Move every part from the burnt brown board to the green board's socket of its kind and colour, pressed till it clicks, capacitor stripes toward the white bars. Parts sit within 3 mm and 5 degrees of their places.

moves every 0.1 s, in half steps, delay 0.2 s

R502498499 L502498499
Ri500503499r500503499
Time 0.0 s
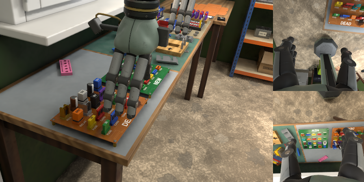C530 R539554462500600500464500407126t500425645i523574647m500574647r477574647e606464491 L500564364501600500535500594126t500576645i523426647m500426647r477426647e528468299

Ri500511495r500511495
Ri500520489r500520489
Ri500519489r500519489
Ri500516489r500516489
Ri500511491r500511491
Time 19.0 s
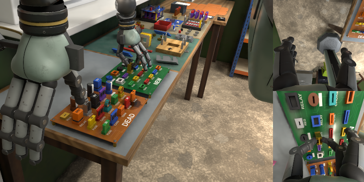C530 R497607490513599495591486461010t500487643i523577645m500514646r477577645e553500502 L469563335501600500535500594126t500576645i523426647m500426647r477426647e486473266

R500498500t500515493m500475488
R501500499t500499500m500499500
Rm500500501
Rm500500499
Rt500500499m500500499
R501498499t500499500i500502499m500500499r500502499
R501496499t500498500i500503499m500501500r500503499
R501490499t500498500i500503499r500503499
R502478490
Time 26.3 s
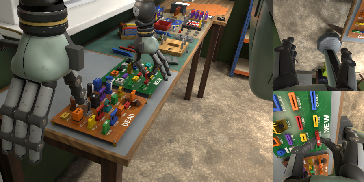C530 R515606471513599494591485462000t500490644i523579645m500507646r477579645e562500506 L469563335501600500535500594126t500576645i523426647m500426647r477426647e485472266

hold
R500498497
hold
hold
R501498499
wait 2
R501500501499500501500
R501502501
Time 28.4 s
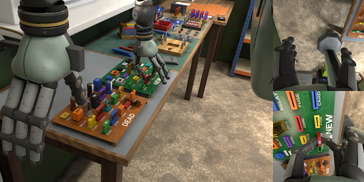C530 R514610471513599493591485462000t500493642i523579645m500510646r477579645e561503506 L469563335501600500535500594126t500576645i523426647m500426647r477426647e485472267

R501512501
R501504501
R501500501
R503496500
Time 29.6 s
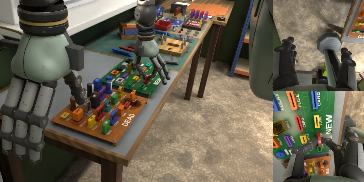C530 R514609471510599495592488461000t500493642i523579645m500510646r477579645e563503507 L469563335501600500535500594126t500576645i523426647m500426647r477426647e485472266

hold
R500498500t500516492m500472485
Rt500501500m500499500
R500500500t500499500m500500501
R500500500m500500499
Rt500499499m500499499
R501498499m500499499
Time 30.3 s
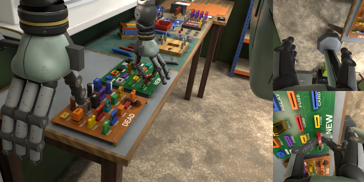C530 R514609471510599495592489461004t500491643i523579645m500513648r477579645e563502507 L469563335501600500535500594126t500576645i523426647m500426647r477426647e485472266

R501496499t500495500i500502499m500503499r500502499
R501490499t500490501i500512493m500506499r500512493
R499478490t500491502i500515491m500506499r500515491
R493466476i500515490m500503500r500515490
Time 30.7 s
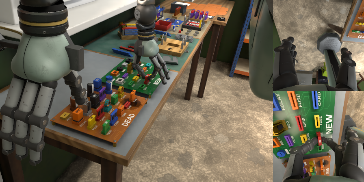C530 R514609471510599495592489461007t500490643i523579645m500514647r477579645e563502507 L469563335501600500535500594126t500576645i523426647m500426647r477426647e485472266

R482470447501500501500i500513491r500513491e465480487
R471480422501500504500e441484474
R464490406501498504500i500506495r500506495
R463496399503498506500
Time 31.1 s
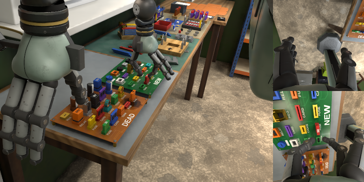C530 R511603463509599495592490461020t500481644i523599632m500519647r477599633e560500506 L469563335501600500535500594126t500576645i523426647m500426647r477426647e485472266

R464498401503500506500
R464498401504500507500i500503497r500503497
R466498402504500507500
R466498402501500507500e422500431
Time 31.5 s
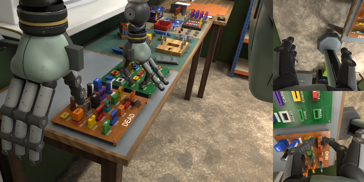C530 R503602442505600497592494462020t500481645i523600632m500518647r477600632e543499497 L469563335501600500535500594126t500576645i523426647m500426647r477426647e486473266

R467502409501500504500
R471508422501500504500
R481518446
R489524469
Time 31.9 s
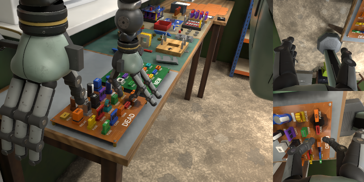C530 R496603422501600500592499462020t500481645i523600632m500518647r477600632e526499483 L469564335501600500535500594126t500576645i523426647m500426647r477426647e485472266

R497524489
R501520499
R501510501
R503502500
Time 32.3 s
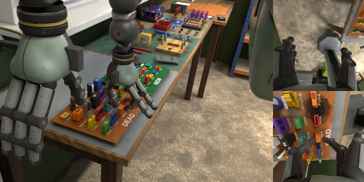C530 R493608416501600500592499462020t500481645i523600632m500518647r477600632e520504476 L469564335501600500535500594126t500576645i523426647m500426647r477426647e485472266

hold
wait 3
R503498503
hold
hold
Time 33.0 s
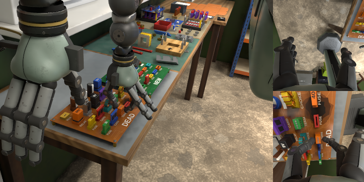C530 R493609415501600500592499462020t500481645i523600632m500518647r477600632e520505476 L469564335501600500535500594126t500576645i523426647m500426647r477426647e485472266

hold
R503502503t500503500i500503497m500497500r500503497
Rt500504500m500495500
Rm500495500
Rt500504500i500503497m500495500r500503497
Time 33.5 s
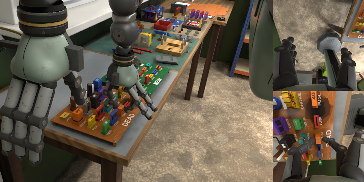C530 R494609416500600500592499462019t500481645i523600632m500518647r477600632e521505476 L469564335501600500535500594126t500576645i523426647m500426647r477426647e485472266

Rt500499500m500495500
Rt500501500m500499500
Rt500511496i500502498m500484493r500502498
Rt500522490i500499501m500470482r500499501
Rt500528484i500496503m500461473r500496503
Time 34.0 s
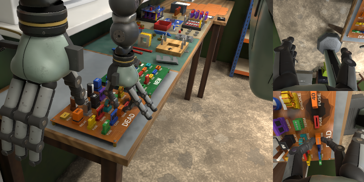C530 R494609416501600500592499462010t500484645i523599632m500512647r477599633e521505476 L469564335501600500535500594126t500576645i523426647m500426647r477426647e485472266

Ri500494504m500462474r500495504
Rt500527485i500494504m500461474r500494504
R503494500i500493504r500494504
R503488500i500493504r500495503
R503480500i500493504r500494504
